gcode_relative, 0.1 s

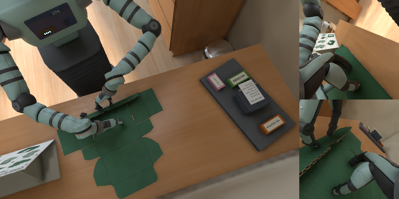R 547 -9 14, -2 2 -100, 20 98 2, 71, tips 17 -2 105, 18 81 106, 4 81 105. L 448 7 52, 28 -5 -96, 16 99 -1, 37, tips 13 -14 104, 18 -64 105, 3 -64 105. Base. Camera 842 67 983, -31 15 -94, 51 86 -3

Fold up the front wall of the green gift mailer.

T1 G91 G1 X-0.1 Y0.5 Z0.2 A0.0 B0.0 C0.0 S55.6
T2 G91 G1 X-20.7 Y9.9 Z1.5 A-0.4 B-0.5 C1.4 S37.0
